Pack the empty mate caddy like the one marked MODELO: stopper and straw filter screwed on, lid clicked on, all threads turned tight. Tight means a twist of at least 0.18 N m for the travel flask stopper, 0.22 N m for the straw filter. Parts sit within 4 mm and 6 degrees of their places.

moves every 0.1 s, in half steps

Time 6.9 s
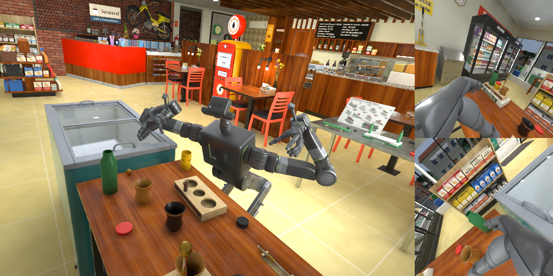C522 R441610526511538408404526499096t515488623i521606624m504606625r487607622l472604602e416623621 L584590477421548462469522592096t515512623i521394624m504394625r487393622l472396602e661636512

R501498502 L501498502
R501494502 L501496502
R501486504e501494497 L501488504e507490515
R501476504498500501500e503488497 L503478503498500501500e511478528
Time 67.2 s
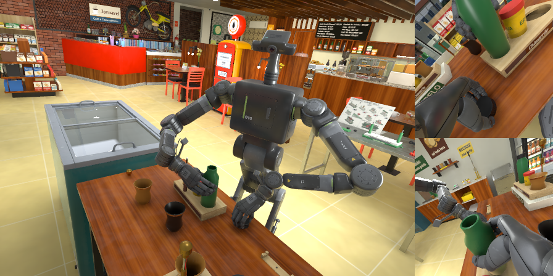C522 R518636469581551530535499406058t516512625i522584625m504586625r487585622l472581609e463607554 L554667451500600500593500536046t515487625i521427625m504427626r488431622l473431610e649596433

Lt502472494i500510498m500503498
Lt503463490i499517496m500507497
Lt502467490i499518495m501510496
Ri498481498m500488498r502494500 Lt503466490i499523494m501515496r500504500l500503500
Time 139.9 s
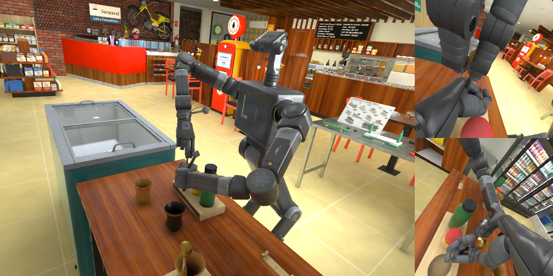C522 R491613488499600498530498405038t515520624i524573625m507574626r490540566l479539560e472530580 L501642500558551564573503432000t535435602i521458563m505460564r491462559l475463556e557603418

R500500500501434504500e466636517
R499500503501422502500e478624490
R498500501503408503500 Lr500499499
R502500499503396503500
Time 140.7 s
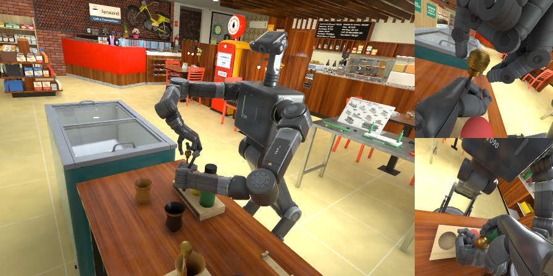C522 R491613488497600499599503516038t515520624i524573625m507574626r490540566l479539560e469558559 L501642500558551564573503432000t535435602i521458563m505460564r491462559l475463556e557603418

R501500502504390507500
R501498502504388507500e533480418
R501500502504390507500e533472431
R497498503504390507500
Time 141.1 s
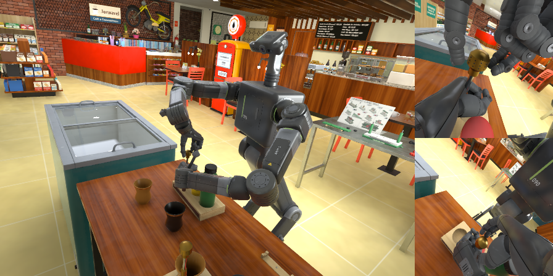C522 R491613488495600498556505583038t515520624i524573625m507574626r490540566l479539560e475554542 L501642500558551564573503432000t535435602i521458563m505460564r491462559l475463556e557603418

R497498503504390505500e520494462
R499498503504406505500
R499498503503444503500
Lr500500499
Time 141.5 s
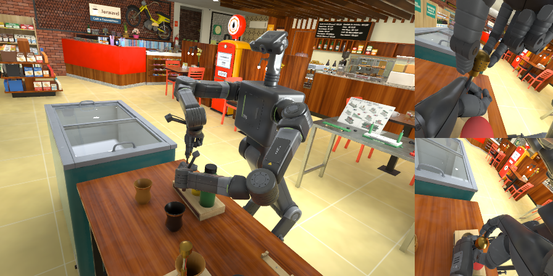C522 R491613489494600497504503600038t515520624i524573625m507574626r490540566l479539560e479552537 L501642500558551564573503432000t535435602i521458563m505460564r491462559l475463556e557602418

Ll495498493
Ll496498493
Rt500504500i500496500m500496500 Ll495498493
R500500500498502501500t500509500i500490500m500490500 Ll496498494
R500500500498504501500t500512500i500488500m500487500 Ll495498494
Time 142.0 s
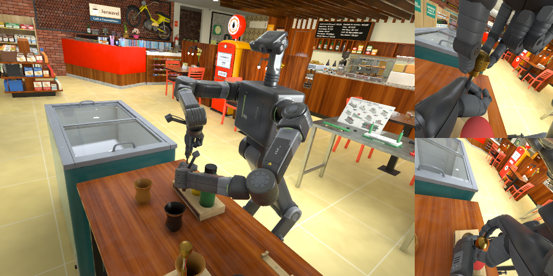C522 R491613488494600497505503600030t515524624i524569626m507569626r490540566l479539560e479552537 L501642500558550564573503432000t535435602i521458563m505460564r490462558l475463556e557603418

R498500501500504500500t500511500i500488500m500488500 Ll496498494
R498500501499516498500t501501499i499498499m500498499 Ll495498494
R497500499497552499500t502515495i498493497m499493496r500500498l500501498 Ll496498494
R497500499497586497500t504529489i497488495m499487493r500500497l501500497e491498518 Ll495498494e504504499
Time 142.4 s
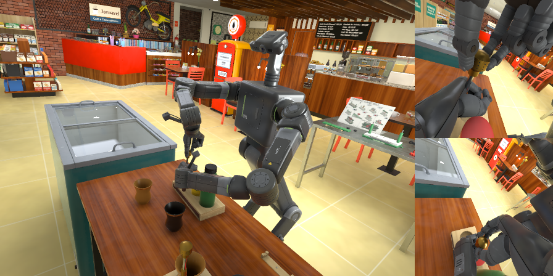C522 R491613488494600498531504595021t515528624i524564626m506565626r490540565l479539559e478554537 L501642500558550564573503432000t535435602i521458563m505460564r490462558l475463556e557603418

R497500499496604495500t504534485i497483493m499483491l501500497e484490530 Ll496498494
R497498499497608497500t504533486r500500497l501500497 Ll495498494
R496498501495608497500t504533486i497481493m499481491r500500497 Lr501499500l496498494
R496498501494608495500r500500497l500500498 Ll495498494
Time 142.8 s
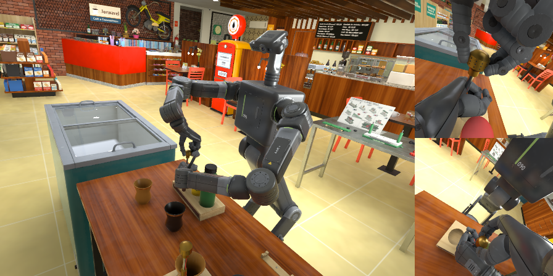C522 R491613488495600499590505544020t515530624i524564625m507565625r491540561l479539555e473555547 L501642500558551564573503432000t535435602i521458563m505460564r491462559l475463556e557602418

R496498501494608495500r500500497l500500498e469508587 Ll496498494
R496498501497608497500 Ll495498494
R496498501497608497500r500501497l500501498e479496599 Ll496498494e506506498
R496498501495608497500 Ll495498494
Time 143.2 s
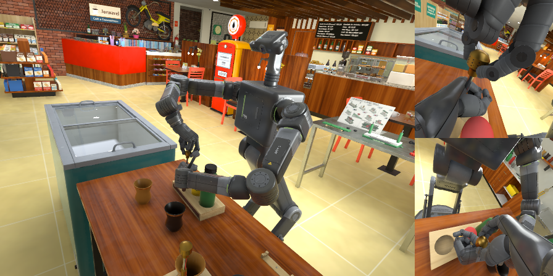C522 R491613488498600500594502466020t515530624i524564625m508565625r491540558l479540553e468556566 L501642500558551564573503432000t535435602i521458563m505460564r491462559l475463556e557602418

R496500501495610497500e494474599 Ll496498494
R496498501495604497500r499501499l500501499 Ll495498494
R496498501495588497500e507444554 Lr500500499l496498494
R496500499496574499500 Ll495498494
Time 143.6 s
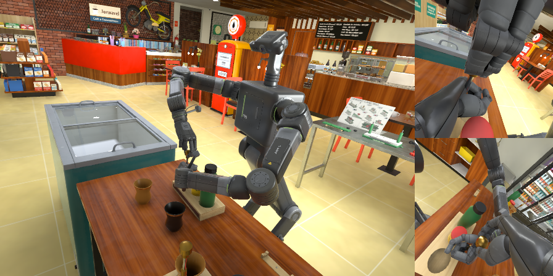C522 R491613488500600498549499413020t515530624i524564625m508565625r490541557l478541552e468548582 L501642500558551564573503432000t535435602i521458563m505460564r491462559l475463556e557602418

R494500500498566501500r500501499l500501499 Ll496498494
R494498502498560501500 Ll495498494
R496500501497552499500e515444495 Ll496498494
R496500501497550499500e504488501 Ll495498494
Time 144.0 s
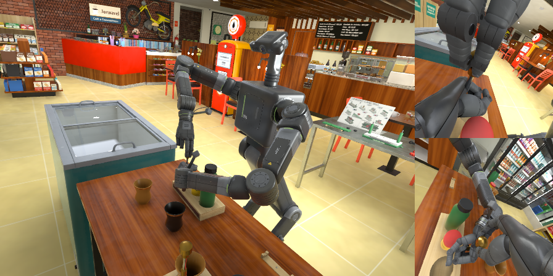C522 R491613488500600497508497400020t516529624i524564625m508564625r490542556l478542551e471534583 L501642500558551564573503432000t535435602i521458563m505460564r491462559l474463556e557603418

R497500503498550501500e492532513 Ll496498494
R497500503500562500500e483572507 Ll495498494
R496500501499582498500e481582493 Lr500499499l496498494
R496500501497598499500 Ll495498494
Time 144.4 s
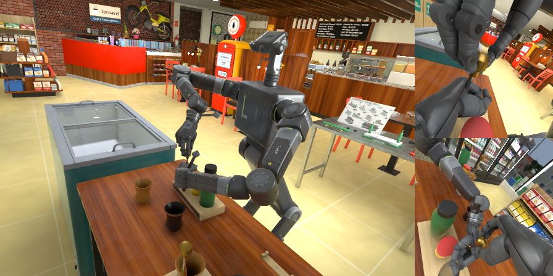C522 R491613489500600496458496409020t516529624i524564625m508564625r490542556l478542551e468546584 L501642500558551564573503432000t535435602i521458563m505460564r491462559l474463556e557602418

R497500503496606499500 Ll496498494
R498500501495610497500e504512400
R498500501497612497500e514498384
R497498503499612496500 Ll495498494
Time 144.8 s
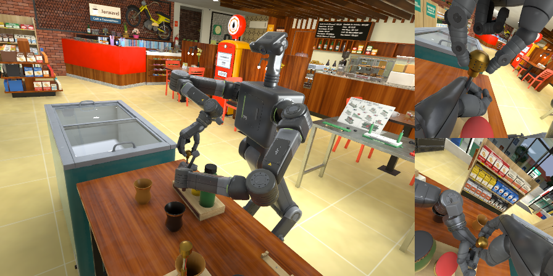C522 R491613488498600493406496467020t512529624i524563625m508564625r490542556l478542551e469550565 L501642500558551564573503432000t535435602i521458563m505460564r490462558l474463556e557603418

R497500503499610496500i497483494r500501500e529492394 Ll496498494
R499500504499610498500t509534485e539458399 Ll495498494
R500500506499610498500t514534486i497486495m497480491e549432409 Ll496498495
R500498506499592498500e544436434 Ll495498495
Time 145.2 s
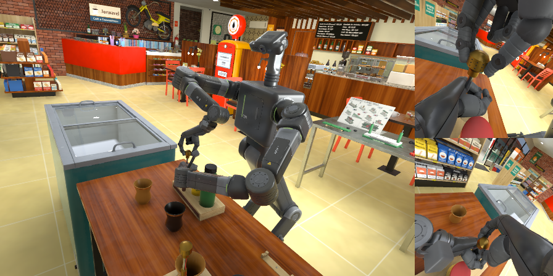C522 R491613488495600494410498544017t504530623i525560625m509565626r490543556l478542551e476543544 L501642500558551563573502431000t535435602i521458563m505460564r490462558l474463556e556602418

R500498506499548498500t519533486m496479490 Ll496498495
R501498508501516497500
Rt522534486 Lr501499500
Rt523534486m500481491 Ll495498495
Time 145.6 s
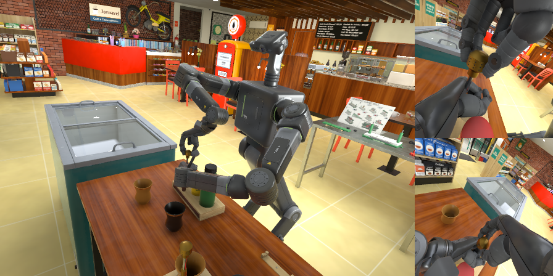C522 R491613488494600494416498554016t505531623i525560625m504564625r490543556l478542551e479540540 L501642500558551563573502431000t535435602i521458563m505460564r491462558l474463556e556602418

R501498502500500500500 Ll496498495
Rt523534485i496486494 Ll495498495
R499498503 Ll496498495
Rt522534484i495484493 Ll495498496
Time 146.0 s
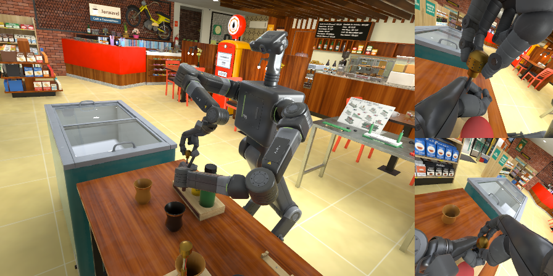C522 R491613488494600494415498553017t507531623i525561625m504564625r490543556l478542551e479539540 L501642500559551563573501431000t535435602i521458563m505460564r491462558l474463556e556602418

Rt517531487i496485494m501483492 Ll496498496
Rt510515496i498493498m501492497 L504516499502500508500l495498496
R497498505501504497500t499500500i501500500m500501500 L504510499507500502500
R495498504t499499500i500501500m500501500 L504504499513498496500
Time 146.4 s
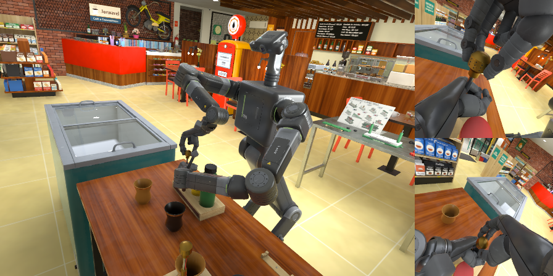C522 R491613488495600494416499554020t507528624i526562625m504564625r490543556l478542551e479539540 L501641500560547564572501431000t535435602i521458563m505460564r491462558l473463554e556602419

R494500500503504497500t500499500i500502500m499502500 L502498499517498493500
R494500495505502494500t501500499i500502500m500503500 L502496499518498490500
R494500494505500494500t501501499i500502500m500501500 L502494499518498490500
R494498495503500497500t501502499m500499500 L502496499515498493500l497500500
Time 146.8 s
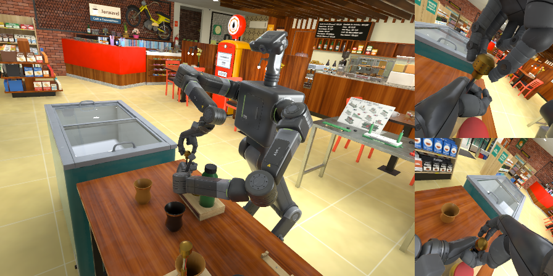C522 R490613487498600498417500555026t506525623i526564625m504566625r490543556l478542551e479540540 L501638500563536569573503432000t535435602i521458563m505460564r491462558l471462552e557605420

R498498501 Ll498500500
Rt501504500 L503502503504500499500r500500501l498500501
Lr499500501
Rt502504499 Lr506501500l498500501
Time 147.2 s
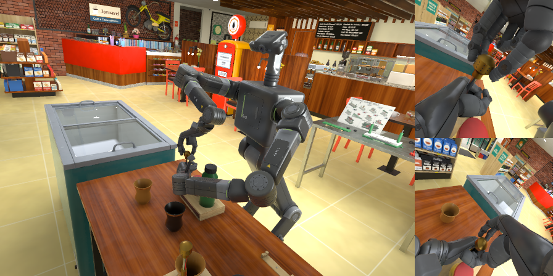C522 R490613487498600498417500555024t506525623i526565625m503565625r490543556l478542551e479540540 L501638500563534570573504432000t535435602i521458563m505460564r491462559l471462552e557606421

Rt502504499 Lt499503503i500503507m500500502r505500500l499500501
Rt502504499 Lt499517514i500505529m500503513r504503507l500501502
Lt495544524i501483555m499484546r500500531l502505515
Rt502504499 Lt489559519i502443554m499456557r497475555l502495540
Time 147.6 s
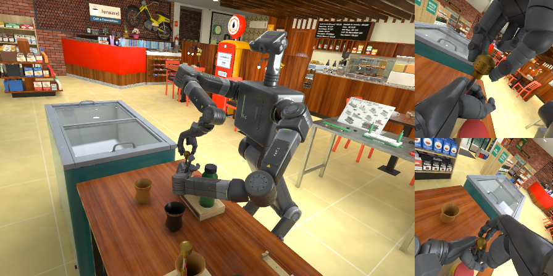C522 R490613487498600498417500555024t507526623i526565625m503565625r490543556l478542551e479540540 L501638500563534570573504432000t533465623i521455610m505457598r495466581l473467562e557606421

Rt502505499 Lt487554507i503434530m498435542r495434551l500461552
Rt502505499 Lt487535497i499458504m499450515r499433528l489430532
Rt502505499 Lt490518496i498484497r502463505l494443508
Rt502506499 Li499493498m500491499r499486498l503470493
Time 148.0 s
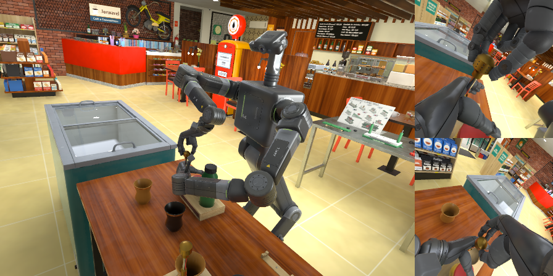C522 R490613487498600498417500555023t507527623i526565625m503565625r490543556l478542551e479540540 L501638500563534570573504432096t517510624i521397625m504397626r491400623l468401606e557606421

Lr500493499l502492496
Rt502506499 Lr498494499l502494497
L496502493m500499500
Rt508503500i498500500m502500500r500498505l500498504 L483502478
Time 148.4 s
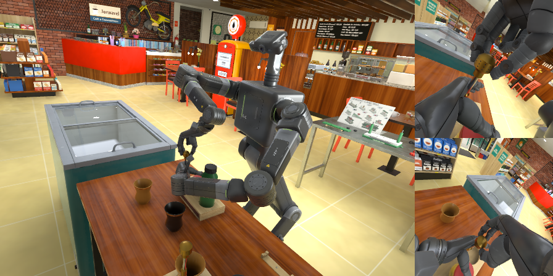C522 R490613487498600498417500555021t508530622i526566625m503565625r490543556l478542551e479540539 L500639498563534570573504432096t515512623i521395624m504394625r489393622l471397603e556606421

R499498504t508502501i497497499m503498499r500498509l501497508 L470502465r499500500
R498500507497500499500t505502501i498495499r500499505l501498505 L461498456
R498500507497500497500t500502500r499500500l501500501 L457498451l501499499e464484513
R499500509l500501498 L456498453r499500500e461482517
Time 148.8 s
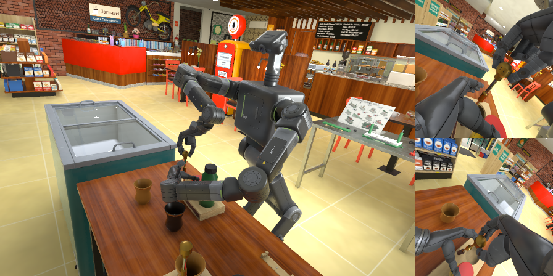C522 R489613488499600496417501555022t513528624i524565625m506563624r490541562l479540556e478540541 L491639488563533570574504432096t515512623i521395624m504394625r488393622l472397603e551604423

Ri499497499 L461498458e462484518
L470498465
L481496481
Ri500497500 L494498494
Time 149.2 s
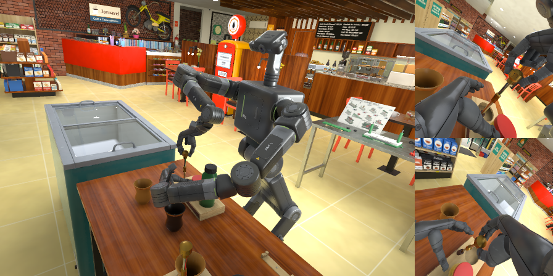C522 R489613488500600497417502555022t512528624i524566625m506563624r489541561l478540555e478540541 L485639482563533570574504432096t515512623i521395624m504394625r487393622l473399604e545601427

hold
hold
R503500503498500501500
R506502505497500503500
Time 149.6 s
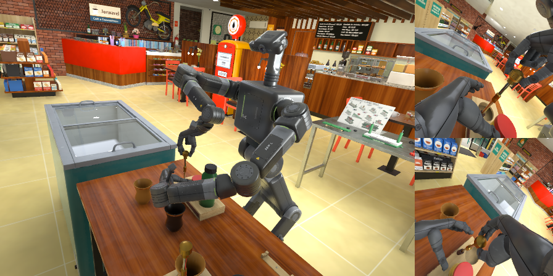C522 R489613488499600496417502555022t512528624i524565626m506563624r489541561l478540555e478540541 L486639482563533570573504432096t515512623i521395624m504394625r487393622l473399604e545601427

R506502505t501502500
R508500504499500503500
R506500505t502501500r500500501l501500501
Rt502501500
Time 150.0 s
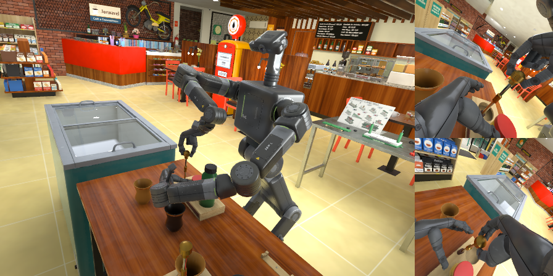C522 R490614488497600495417501555022t513527624i524565626m506563624r490541562l479540556e478540541 L486639482563533570573504432096t515512623i521395624m504394625r487393622l473399604e545601427

Ri499498499m500501500r501500502
Rt502501500l500499501
Rt501501500i500499500r500500501
Rt500501500i500499500m500499500r499500500l500501500
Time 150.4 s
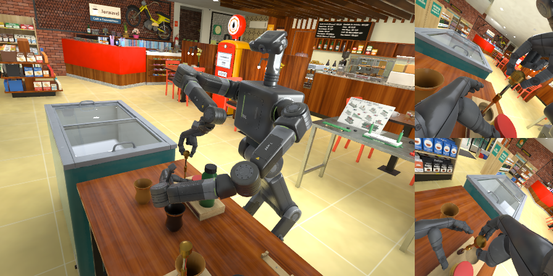C522 R490614488498600495417501555023t513526624i524565626m506563624r490541563l478540556e478540541 L485639482563533570573504432096t515512623i521395624m504394625r487393622l473399604e545601427

Rt499500500i501500500m500499500r499500499l500501499
Rt500499500i500501500m500501500
Rt500498500i500502500m500503500
Rt500497500i500503500m500504500
Rt500494500i500507500m500507500r500500501l501500501
Rt501496500m500507501r500500502l500500502
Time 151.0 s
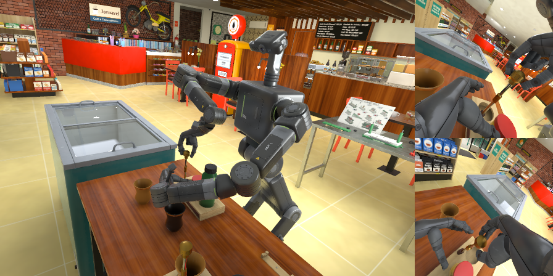C522 R490614488498600495417501555031t513523624i524569626m506568624r489541562l478540556e478540541 L485639482563533570573504432096t515512623i521395624m504394625r487393622l473399604e545601427

Rt502498500i499504500
Rr500500502
Rl501500501
Rr500500502
hold
Rl500499501
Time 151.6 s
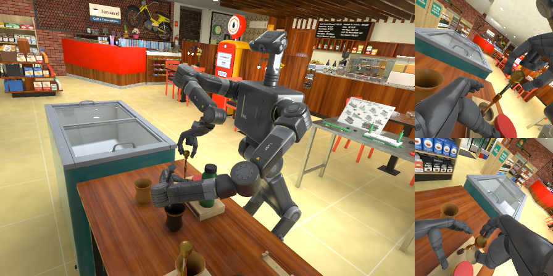C522 R490614488498600495417501555038t515521624i524573626m506573625r490541566l479540559e478540541 L486639482563533570573504432096t515512623i521395624m504394625r487393622l473399604e545601427

R501494502
R501478504
R502460506e508464506
R504454505e514446506
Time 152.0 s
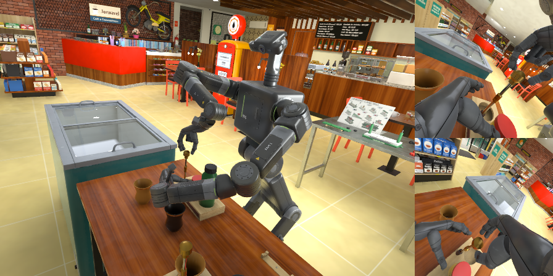C522 R490608489497600495417501555038t515521624i524573626m506573625r490541566l478539559e479537542 L485639482563533570573504432096t515512623i521395624m504394625r487393622l473399604e545602427

R504456505e513454507
R503472503
R501488502
hold
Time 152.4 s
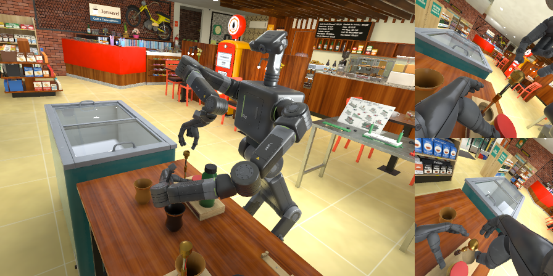C522 R490604489498600495417501555038t515521624i524573626m506573625r490541566l478539559e480530543 L486639482563533570573504432096t515512623i521395624m504394625r487393622l473399604e545601427

hold
hold
hold
R503498503
R504498505
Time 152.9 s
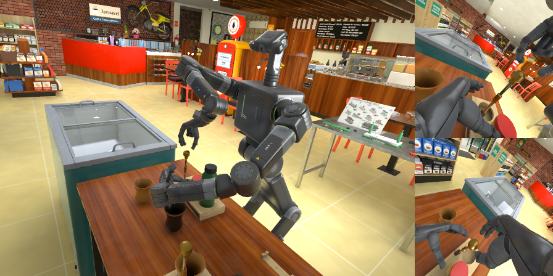C522 R490604489497600495417501555038t515521624i524573626m506573625r490541566l478539559e481530543 L486639482563533570573504432096t515512623i521395624m504394625r487393622l473399604e545601427

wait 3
Rt500499500i500501500m500501500
Rt500493502i500508502m500505501r500499504l501500501
Rt500482502i499520502m499515502r500500522l502496511
Rt501474500i498524500m498522502r498523548l500507535
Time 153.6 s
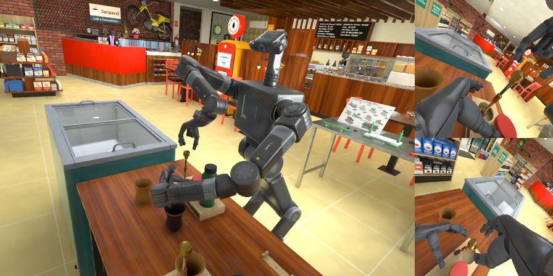C522 R491604489497600495417501555055t514512626i523584628m506579627r490539574l479537563e480530543 L486639482563533570573504432096t515512623i521395624m504394625r487393622l473399604e545601427

Rt501476497i497519497m498522500r497557549l495538546
Ri498512497m499519498r498558529l491564529
Rt500493498m499511498r500540506l493555506
Rr501518498l498527495
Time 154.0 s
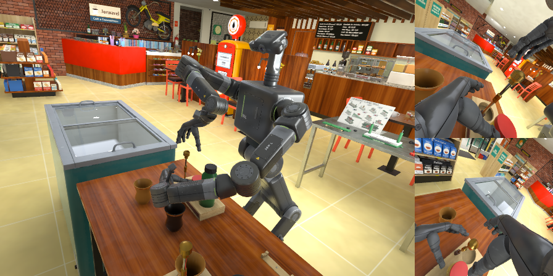C522 R491604489497600495417501555096t515489623i521604625m504605626r487598623l472595607e480530543 L485639482563533570573504432096t515512623i521395624m504394625r487393622l473399604e545601427

Rr500509499l500509496
Rl500504498 L501496502
R494496500502490493500 L505476494500496500500
R484496497503476484500l500501499 L512450484500490500500
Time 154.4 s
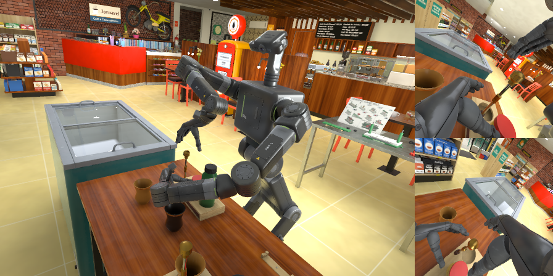C522 R490603489500600496415502553096t515488623i521605624m504606626r487607622l471604602e480530544 L486637481562533571574504433096t515512623i521395624m504394625r487393622l473399604e546601426

R475498495505466477500 L516428472498486501500
R469500495508458472500 L519414467500482500500
R467500494509454470500 L520408462500480500500e560462437
R468500493507456470500 L521414460500480500500e560458443
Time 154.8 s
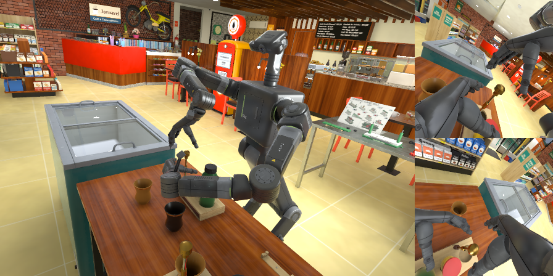C522 R485604487519598504405518527096t515487623i521605624m504606626r487607622l472601604e475533552 L489620474553534578582504443096t515512623i521395624m504394625r487393622l473399604e558595412

R468498493505454471500 L529436445500480500500
R468498493505452471500 L538464427502480499500
R468500493504452472500 L544486415502482499500
R468500493500452475500 L542494415500482500500
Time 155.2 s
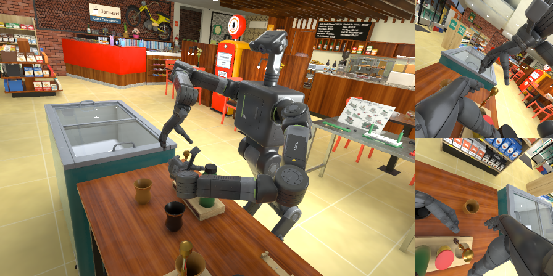C522 R478603486537591518408538495096t515487623i521605624m504606626r487607622l472601604e472539557 L496611459541533585590504456096t515512623i521395624m504394625r487393622l473399604e574589403

R468500493497450478500 L537498425500484500500
R468500493495450478500e494520506 L533498437500488500500
R468500493493450479500 L525498454500492500500e534498495
R468498493491448480500 L518498469500494500500
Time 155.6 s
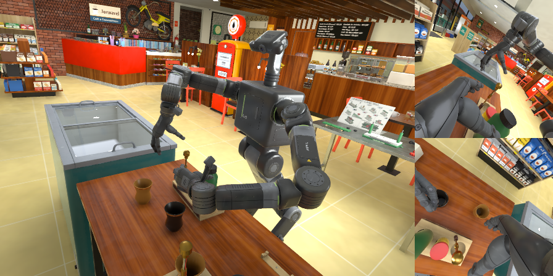C522 R471604484543585530423552462096t515487623i521605624m504606626r487607622l472601604e471544559 L502611445532534589594504465096t515512623i521395624m504394625r487393622l473399604e585587400

R470500493490448482500 L508500487
R471500495489450485500 L503498497
R473502494486450488500 L501498502500500500500
R475504495482448491500
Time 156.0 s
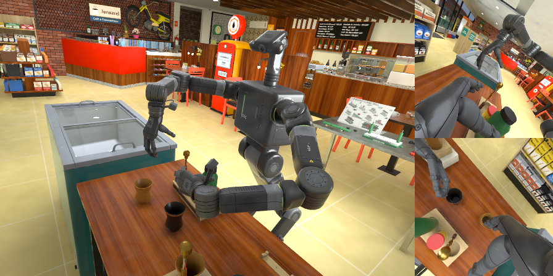C522 R465604483541583538446556437096t515487623i521605624m504606626r487607622l472601604e470550558 L503611443531533589594504466096t515512623i521395624m504394625r487393622l473399604e586587400

R478512497480448498500
R483520499480450504500
R487526500478450509500e495520516
R492532502476452512500
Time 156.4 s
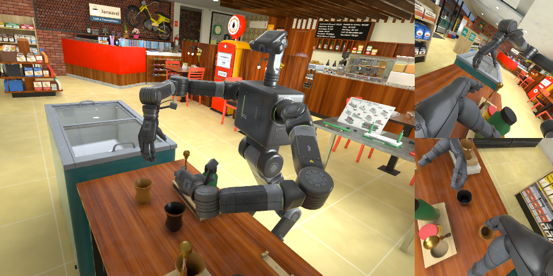C522 R460608481523589538479543412096t515487623i521605624m504606626r487607622l472601604e469555561 L503611442530533589594504466096t515512623i521395624m504394625r487393622l473399604e586587400

R494534502475452514500
R493536504475454514500 L501498504
R492532502475454514500
R492534502475452514500
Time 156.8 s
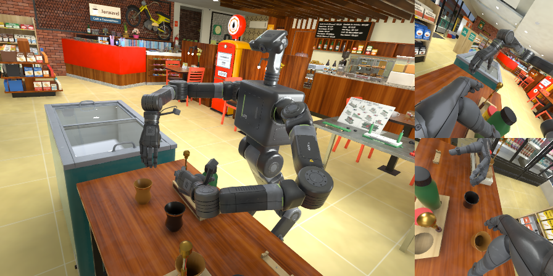C522 R457616481502597526508526404096t515488623i521605624m504606626r487607622l472601604e468563567 L503611443531533589594504466096t515512623i521395624m504394625r487393622l473399604e586587400

R493534504475452514500
R491536505475454514500
R491536505475454512500
R491536505476454512500
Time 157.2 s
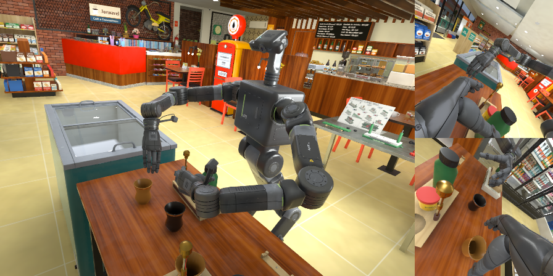C522 R455625480486599505540511409096t515487623i521605624m504606626r487607622l472601604e468572573 L503611443530533589594504466096t515512623i521395624m504394625r487393622l473399604e586587400

R489536504475452514500e505538515
R489536504475452514500
R487542504477454514500
R487546500477458514500
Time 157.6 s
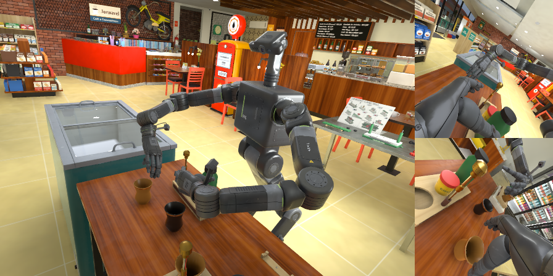C522 R451633479478596482568502427096t515487623i521605624m504606626r487607622l472601604e470581576 L503611442530533589594504466096t515512623i521395624m504394625r487393622l473399604e587588400

R489544497484470509500
R490534495493486504500
R496518495
R500506500
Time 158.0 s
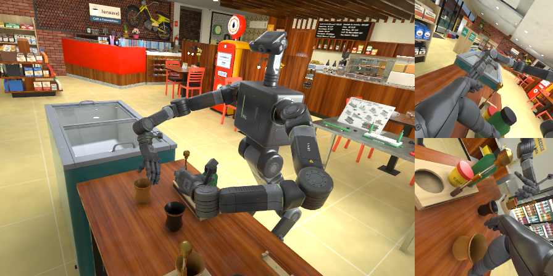C522 R449641478478593472577499437096t515487623i521605624m504606626r487607622l472601604e472587573 L503611442530533589594504466096t515512623i521395624m504394625r487393622l473399604e587588400

R501498504
hold
L501498504
hold
